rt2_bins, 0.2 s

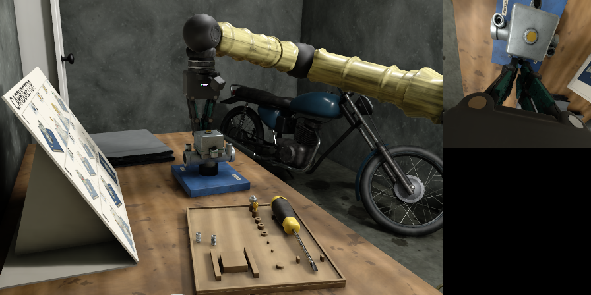R 722 -282 927, 1 1 -100, 97 23 1, 8. Camera 746 655 1164, -8 -96 -28, -100 8 1

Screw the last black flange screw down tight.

0 124 128 128 128 128 84 202
